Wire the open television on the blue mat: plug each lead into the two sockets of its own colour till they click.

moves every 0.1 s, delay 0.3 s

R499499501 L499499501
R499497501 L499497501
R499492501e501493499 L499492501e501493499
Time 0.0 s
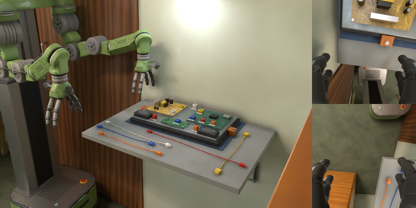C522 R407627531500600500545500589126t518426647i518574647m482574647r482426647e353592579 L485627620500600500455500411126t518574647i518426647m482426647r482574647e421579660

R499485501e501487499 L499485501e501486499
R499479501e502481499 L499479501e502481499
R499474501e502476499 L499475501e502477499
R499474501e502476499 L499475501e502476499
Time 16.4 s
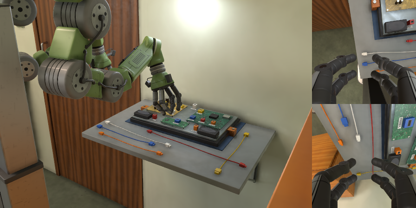C522 R517615519531591471568500573029t518478647i518522647m482522647r482478647e463573470 L445606569512598513574500433029t518523647i518478646m482478646r482522646e379572519

B503483515
B503488512
B502492508
hold
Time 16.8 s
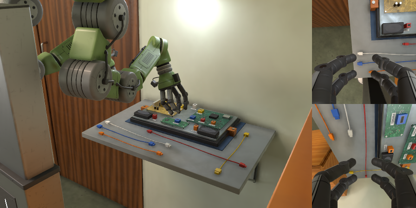C522 R524616521533591473563500578029t518478647i518522647m482522647r482478647e473573468 L449606565511598514579500439029t518523647i518478646m482478646r482522646e386572511

hold
hold
hold
L498502500501500501500
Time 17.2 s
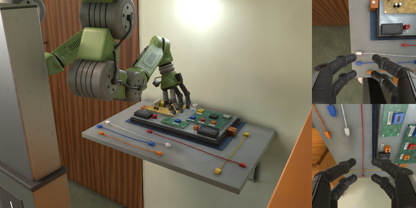C522 R526615522533591474561500580029t518478647i518522647m482522647r482478647e477573468 L449606565510598514581500441029t518523647i518478646m482478646r482522646e388572509

L496505501502499503500
L493509503504498505500
L490513505506497507500
L486516507508496509500
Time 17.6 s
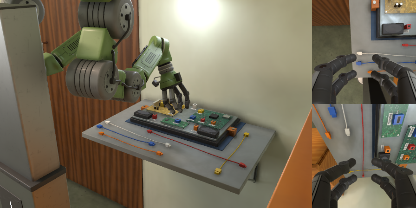C522 R525615523534591474561500580029t518478647i518522647m482522647r482478647e476573468 L448606565510598514580500441029t518523647i518478646m482478646r482522646e388572509

L483517509510496510500
L480518510512497512500
L478519512515498514500
L477518514518498515500
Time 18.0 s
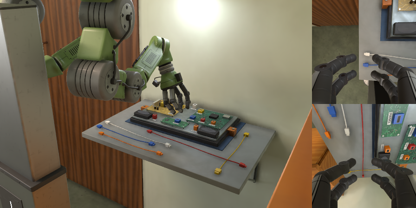C522 R525615522533591474561500580029t518478647i518522647m482522647r482478647e476573468 L444612568499597522582513445029t518523647i518478646m482478646r482522646e387573508

L477514515521500515500
L478510516524503515500e486506495
L482505517527506516500e484505496
L488500516529510515500e483505497
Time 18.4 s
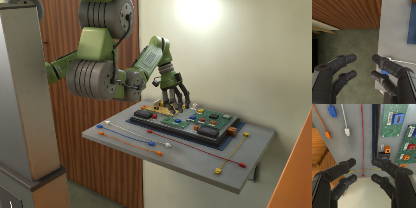C522 R525615522534591474561500580029t518478647i518522647m482522647r482478647e476573468 L435620574480588542579540454029t518523647i518478646m482478646r482522646e384577506

L496494513531515514500
L507489509533520513500
L521486502535527511500
L536485492534534508500
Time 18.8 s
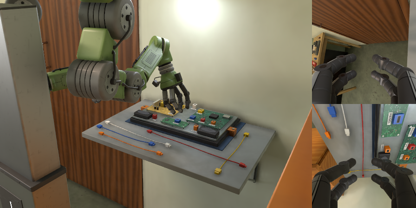C522 R525615522534591474561500580029t518478647i518522647m482522647r482478647e476574468 L427621583468559574563572470029t518523647i518477646m482477646r482522646e377579505

L549486479530540504500
L558489468524542500500
L560494461516542496500
L558496461507539494500
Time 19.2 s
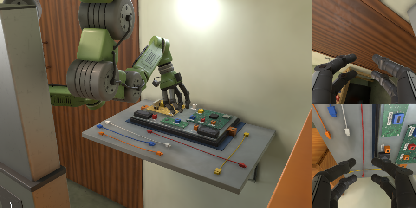C522 R525615522534591474561500580029t518478647i518522647m482522647r482478647e476574468 L436614585496512599542590491029t518523647i518477646m482477646r482522646e368583505

L555495465500535493500
L551493472494531492500
L547491479488527492500
L542490486485523494500
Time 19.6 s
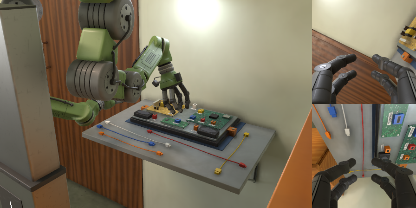C522 R525615522534591474561500580029t518478647i518522647m482522647r482478647e476574468 L463611569552486584541590489029t518523647i518477646m482477646r482523646e362585507

L536489492483520496500
L531492497481517498500e512501492
L526496501480514501500e514501494
L520500504480511505500
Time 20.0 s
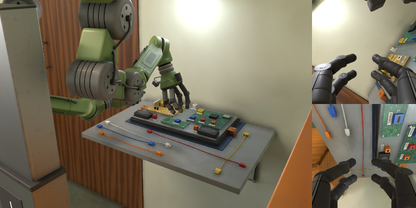C522 R525615522534591474561500580029t518478647i518522647m482522647r482478647e476574468 L484608559580489560541582460029t518523647i518477646m482477646r482523646e365587504

L513505506480508509500e513503497
L508509508482506511500e514502499
L502514509484504515500e515501500
L497516508486503518500e515499502
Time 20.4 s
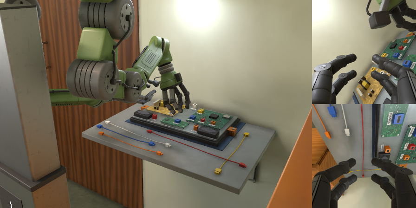C522 R525615522534591474561500580029t518478647i518522647m482522647r482478647e476573468 L496608558590506542528567431029t518523647i518477646m482477646r482523646e370588502

L492519507488503520500e515499504
L489519506491504521500e515499506
L485519504493505522500
L481517503495505523500
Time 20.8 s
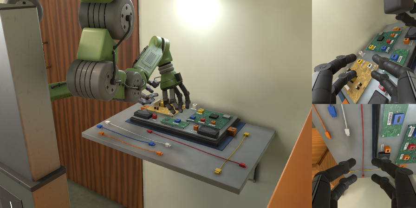C522 R525615522534591474561500580029t518478647i518522647m482522647r482478647e476573468 L498614562589533532511552415029t518523647i518477646m482477646r482523646e376588502

L477515501496506523500
L474511501497507522500
L471508502497507522500
L469505504498507522500e512495509
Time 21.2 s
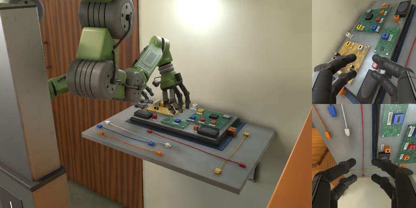C522 R525615522534591474561500580029t518478647i518522647m482522647r482478647e476573468 L491623564575562521490542410029t518523647i518477646m482477646r482523646e382587504

L468502505499507521500e512497509
L467499506499506520500e510496509
L466496507499505519500
L466495507500505518500
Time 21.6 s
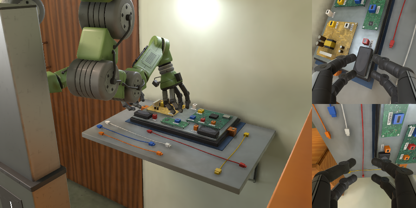C522 R525615522534591474561500580029t518478647i518522647m482522647r482478647e476573468 L479628565553584512469533411029t518523647i518477646m482477646r482523646e387584508

L467492508500506517500
L467491508500505516500e508494508
L469490508501504515500e507497507
L471489509501504514500e506497507
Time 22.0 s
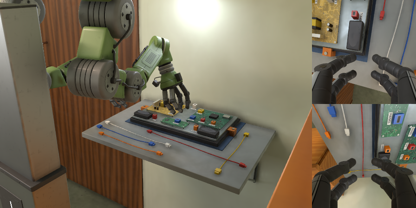C522 R525615522534591474561500580029t518478647i518522647m482522647r482478647e476573468 L464627568530595508455522413029t518523647i518477646m482477646r482523646e391581511

L474488509501504513500
L476489508501504512500
L478490507501503511500
L481491506501502509500e503497504
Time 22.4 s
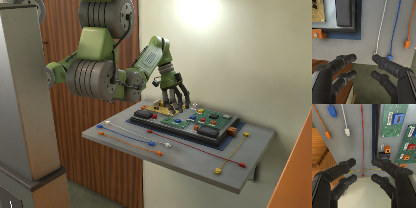C522 R525615522534591474561500580029t518478647i518522647m482522647r482478647e476573468 L450623573509599508446511417029t518523647i518477646m482477646r482523646e393579513

L484491505501502507500e503499504
L486492504501502506500e502499503
L490494503501502505500
L493496502501501504500
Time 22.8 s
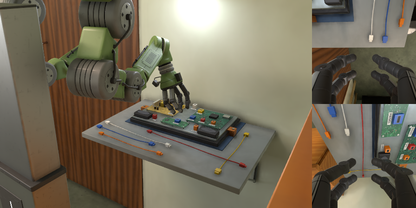C522 R525615522534591474561500580029t518478647i518522647m482522647r482478647e476573468 L440618576494599509441504419029t518523647i518477646m482477646r482523646e394577515

L495497501
L498498500
hold
hold
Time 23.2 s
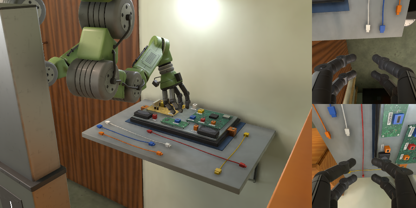C522 R525615522534591474561500580029t518478647i518522647m482522647r482478647e476573468 L435616578487599511439500421029t518523647i518477646m482477646r482523646e395576516

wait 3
L500499499
hold
hold
R493507495
R485516491500500499500
R477523488497500495500
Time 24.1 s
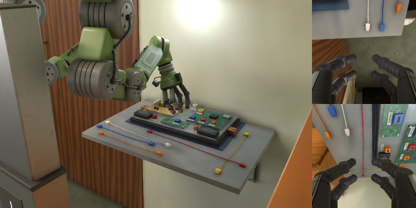C522 R525615522534591474561500580029t518478647i518522647m482522647r482478647e476573468 L435615579487598511439500421029t518523647i518477646m482477646r482523646e395576516

R472527486493500491500
R474530488492500490500
R481528492493500490500
R489523496495500493500
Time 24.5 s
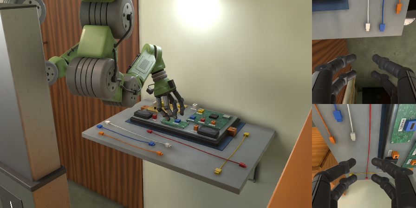C522 R518623519538588471561500580029t518478647i518522647m482522647r482478647e474576464 L435615578486598511439500421029t518523647i518477646m482477646r482523646e395576516

R495517498497500496500
R498509498 L500500499
hold
hold
